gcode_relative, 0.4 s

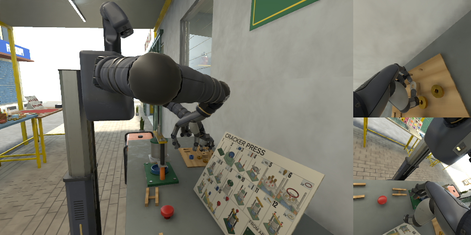R 319 -266 252, 0 0 -100, -80 60 0, 50, tips 15 14 125, 24 79 125, 6 79 126, -10 40 66, -21 39 59. L 560 157 61, -5 26 -97, -96 -29 -3, 11, tips 18 -29 106, 18 -64 108, 6 -44 64, -10 -42 57, -21 -41 52. Base. Camera 162 -871 466, 20 97 -17, 98 -20 1

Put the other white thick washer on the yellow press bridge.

T1 G91 G1 X0.0 Y0.0 Z0.0 A0.0 B0.0 C0.0 S50.3
T2 G91 G1 X-30.7 Y-4.7 Z32.4 A0.0 B0.0 C-16.5 S0.0
